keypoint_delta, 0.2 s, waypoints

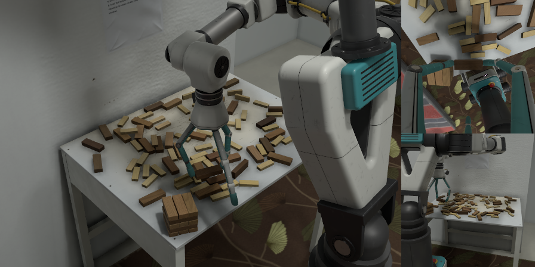R 31 778 910, 4 100 -6, 99 -5 -15, 139, tips 0 -44 199, 39 23 199, -119 69 177. Base. Camera 881, 1 59 81, 100 -1 0

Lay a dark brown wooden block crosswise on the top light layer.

R442499450513499505481503496t500503500i497496500m500500500 B500500500
